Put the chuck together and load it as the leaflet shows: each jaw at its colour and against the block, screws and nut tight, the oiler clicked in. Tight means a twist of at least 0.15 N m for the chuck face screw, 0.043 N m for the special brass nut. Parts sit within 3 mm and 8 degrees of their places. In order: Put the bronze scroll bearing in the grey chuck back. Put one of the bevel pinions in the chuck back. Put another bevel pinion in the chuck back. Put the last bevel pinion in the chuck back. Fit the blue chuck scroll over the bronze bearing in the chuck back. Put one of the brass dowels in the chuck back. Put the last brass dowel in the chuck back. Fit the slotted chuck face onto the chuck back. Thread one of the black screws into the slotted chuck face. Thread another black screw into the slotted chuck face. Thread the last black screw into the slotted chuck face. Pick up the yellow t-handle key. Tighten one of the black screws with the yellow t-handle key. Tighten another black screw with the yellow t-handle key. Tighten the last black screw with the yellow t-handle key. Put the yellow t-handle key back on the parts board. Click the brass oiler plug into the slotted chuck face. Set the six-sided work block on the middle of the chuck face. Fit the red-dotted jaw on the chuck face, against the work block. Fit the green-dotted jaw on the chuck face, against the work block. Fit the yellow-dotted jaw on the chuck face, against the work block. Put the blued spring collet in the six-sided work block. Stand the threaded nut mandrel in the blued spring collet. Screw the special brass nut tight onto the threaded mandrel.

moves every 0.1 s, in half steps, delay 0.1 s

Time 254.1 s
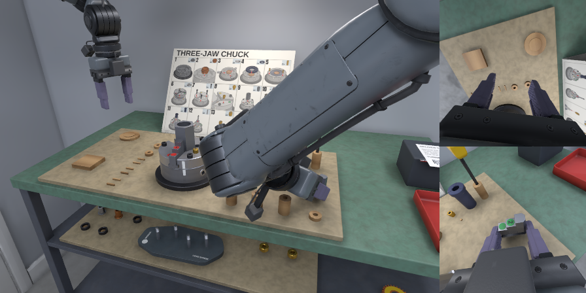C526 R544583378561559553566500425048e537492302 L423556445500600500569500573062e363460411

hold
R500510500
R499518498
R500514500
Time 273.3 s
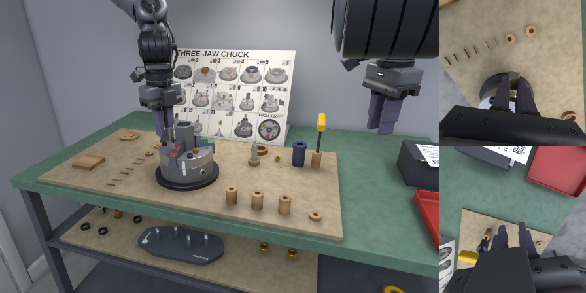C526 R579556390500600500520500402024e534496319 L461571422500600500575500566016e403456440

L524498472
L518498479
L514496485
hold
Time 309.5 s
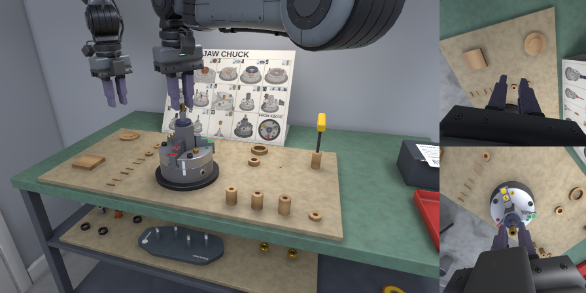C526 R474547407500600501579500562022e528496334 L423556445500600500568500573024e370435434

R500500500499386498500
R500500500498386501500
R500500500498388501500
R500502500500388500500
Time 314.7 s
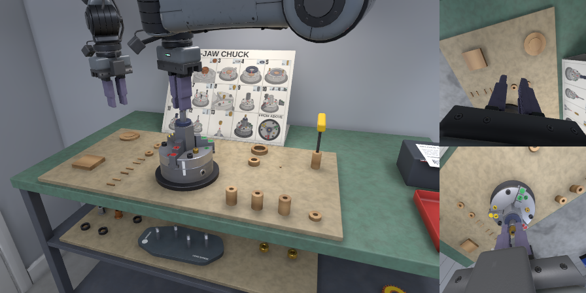C526 R474547407500600500562500421013e531494349 L423556445500600500568500573024e370435434

R501508497502612499500e494502489
R500508500500614500500e494502489
R502508499500614500500e494502489
R502508499500614500500e495502491
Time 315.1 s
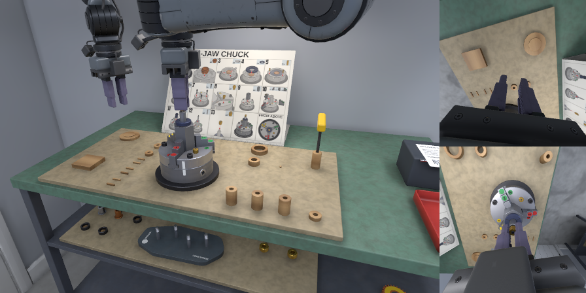C526 R474547407500600499471499404013e530494349 L423556445500600500568500573024e370435434

R501508497502614499500e495502493
R501508497502612499500e497502497
R502506499500608500500e497502497
R502504499500592500500
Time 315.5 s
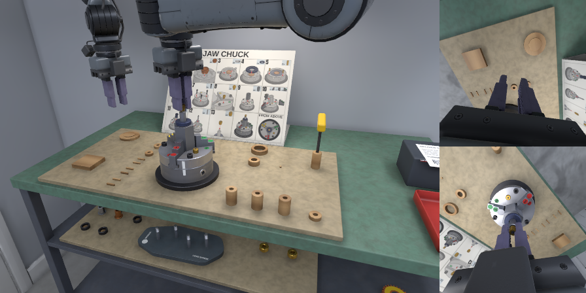C526 R474548407500600500409500458013e530494350 L423556445500600500568500573024e370435434

R500500500500570500500e499500503
R500500500500540500500
hold
hold
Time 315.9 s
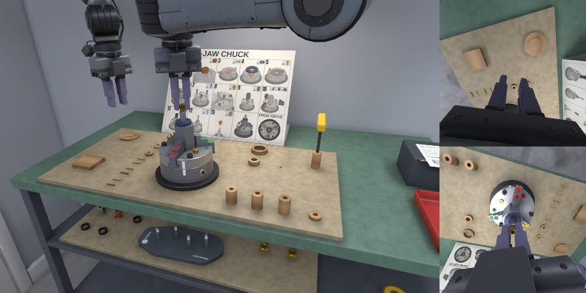C526 R474547407500600500401500490013e530494350 L423556445500600500568500573024e370435434

R500500500500500500510
hold
hold
hold
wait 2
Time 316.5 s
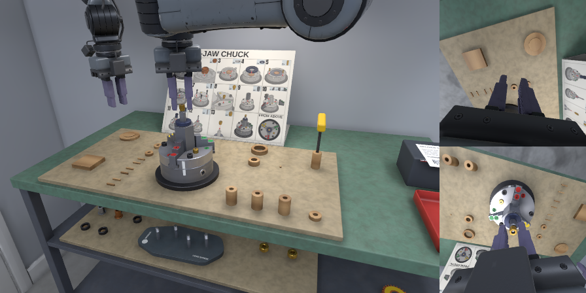C526 R474547407500600500401500490023e530493350 L423556445500600500568500573024e370435434

R500500500500494500500
R500500500500458500500
R500502500500420500500
R502502499500398500500
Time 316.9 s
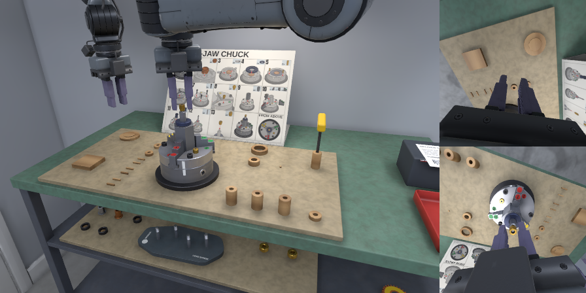C526 R474547407500600500405500468023e531494348 L423556445500600500568500573024e370435434

R500500500500388500500
R500500500500386500500
R500500500501386502500
R500500500501388502500
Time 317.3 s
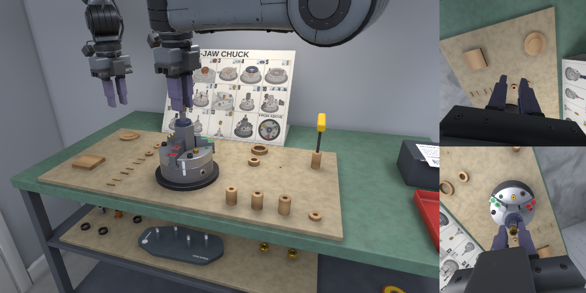C526 R474548407500600500462500408023e532495342 L423556445500600500568500573024e370435434

R500500500500388500500
R500500500500386500500
R500500500500386500500
R499500498500386500500
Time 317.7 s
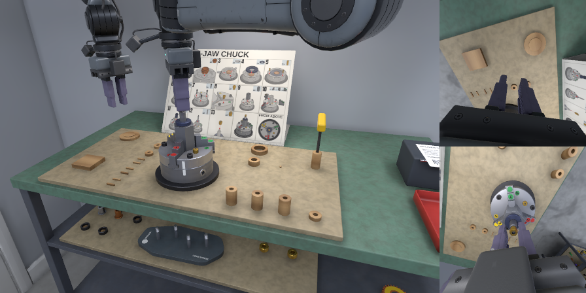C526 R474548407500600500547500412023e532496338 L423556445500600500568500573024e370435434

R500500500500388500500
R500500500500388500500
R500500500500386500500
R500500500498386501500
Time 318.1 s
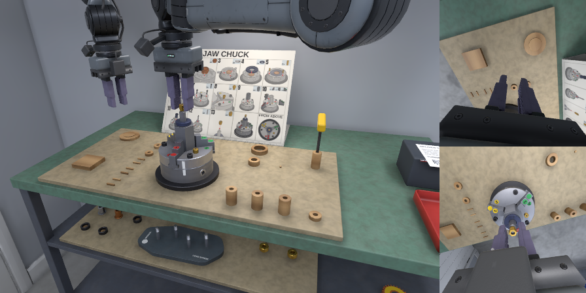C526 R474548407501600500598499479023e530496336 L423556445500600500568500573024e370435434

R500500500498386501500
R500500500500386500500
R500500500500386500500
R500500500500388500500
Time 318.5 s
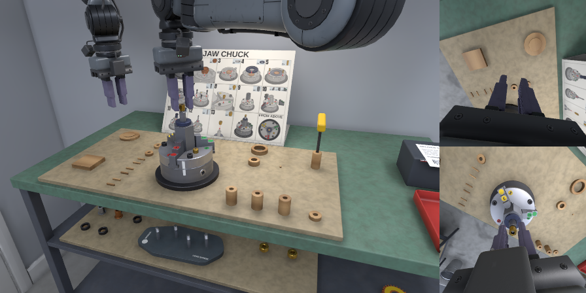C526 R474548407500600500579500562023e527496335 L423556445500600500568500573024e370435434

R498500501500388500500
R500500500500386500500
R500500500500386500500
R500500500500386500500
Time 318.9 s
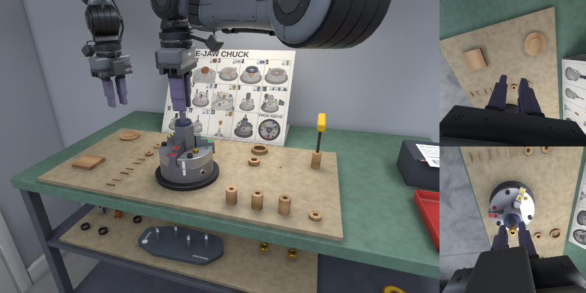C526 R474547407500600500503500600023e523495335 L423556445500600500568500573024e370435434

R500500500500388500500
R500500500499388498500
R500500500499386498500e486496507
R501500502500386500500e498498501
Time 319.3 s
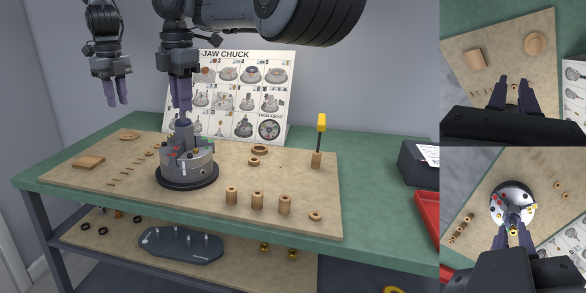C526 R474548407500600500425500567023e519494337 L423556445500600500568500573024e370435434

R502500499500386500500e502500499
R500500500500386500500e500500500
R498500501500386500500e500500500
R500500500500386500500e500500500
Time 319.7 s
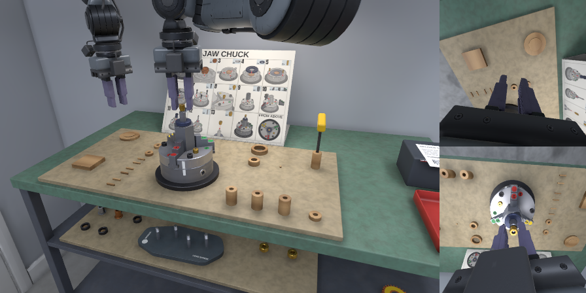C526 R474548407500600500401500485023e519494337 L423556445500600500568500573024e370435434

R500500500500388500500e500500500
R500500500500392500500e500500500
R500500500500404500500e500500500
R500500500500442500500
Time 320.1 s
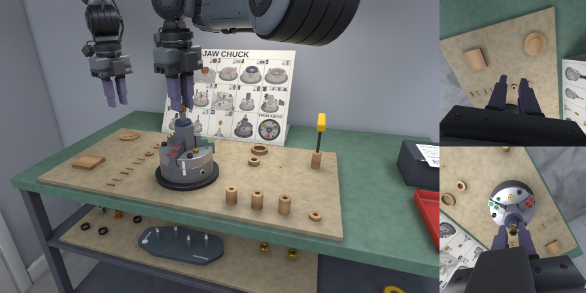C526 R474548407500600500445500417023e519494337 L423556445500600500568500573024e370435434

R500500500500480500478
hold
hold
hold
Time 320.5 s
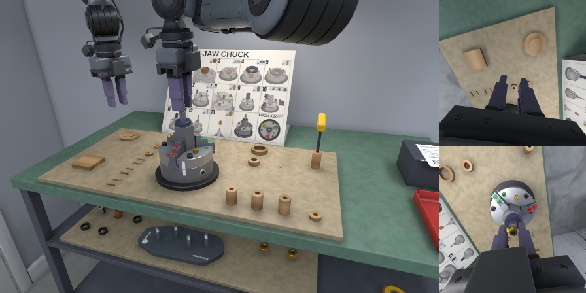C526 R474548407500600500460500408022e518494337 L423556445500600500568500573024e370435434

hold
hold
R500500500500506500500
R500502500500528500500
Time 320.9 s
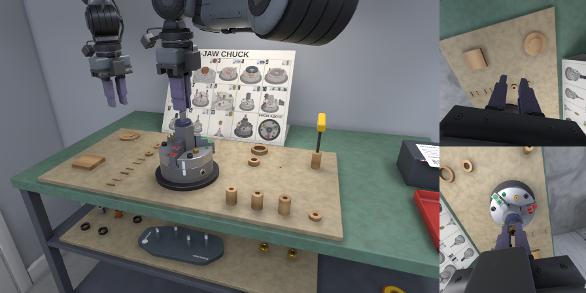C526 R474548407500600500459500409012e519494337 L423556445500600500568500573024e370435434

R500504500500554500500
R500506500500582500500
R500508500500602500500
R500508500502610499500
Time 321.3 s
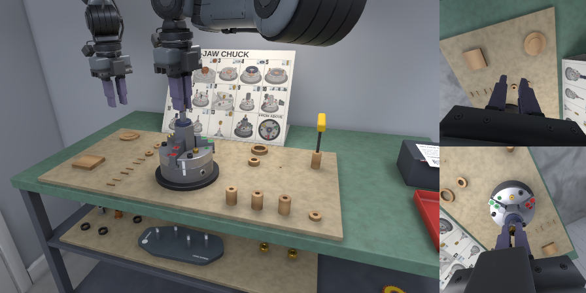C526 R474548407500600499421500439012e521495336 L423556445500600500568500573024e370435434

R500508500502612499500
R500508500503612501500
R500508500503612501500
R500508500500614500500
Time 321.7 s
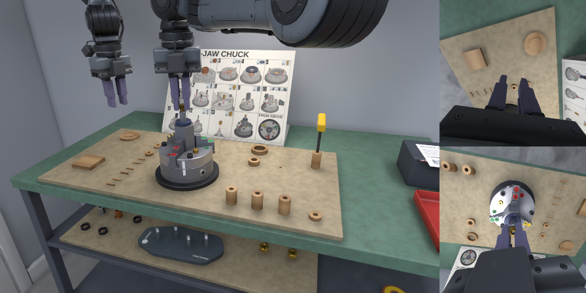C526 R474548407500600500402500518012e526496335 L423556445500600500568500573024e370435434

R500508500500614500500
R500508500500612500500
R500508500500612500500
R500508500500612500500
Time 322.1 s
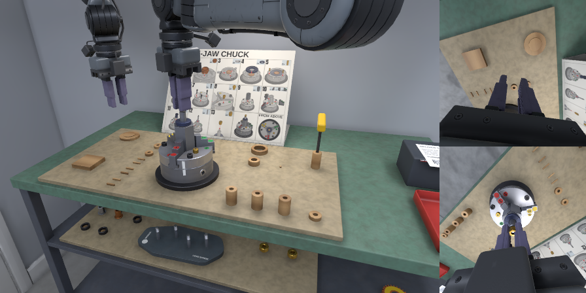C526 R474548407500600500441500581012e528496335 L423556445500600500568500573024e370435434

R502508499502614499500
R502508499502614499500
R500508500500612500500
R500508500500612500500
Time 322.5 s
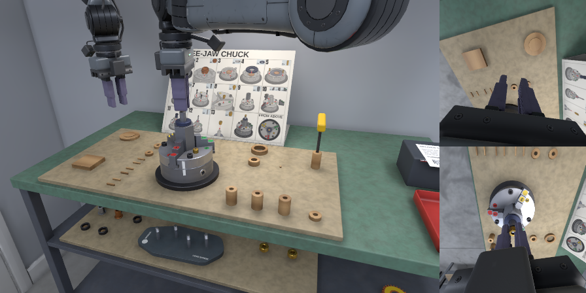C526 R474548407500600500532500595012e531496337 L423556445500600500568500573024e370435434

R500508500502614499500e505498520
R502508499502614499500e502498523
R502508499500612500500
R502508499500612500500
